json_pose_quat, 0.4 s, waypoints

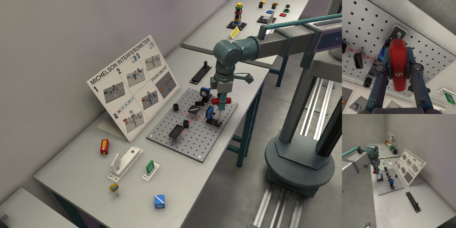R 588 -382 132, 0 -1 -100, 83 55 0, 15. Base. Camera 1318 -129 800, -61 -41 -68, -51 86 -6
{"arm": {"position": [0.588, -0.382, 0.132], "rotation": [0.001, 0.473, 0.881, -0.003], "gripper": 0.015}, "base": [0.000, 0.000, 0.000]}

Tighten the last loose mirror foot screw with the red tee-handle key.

{"arm": {"position": [0.588, -0.382, 0.130], "rotation": [0.000, 0.857, 0.515, -0.001], "gripper": 0.000}, "base": [0.001, 0.000, 0.000]}
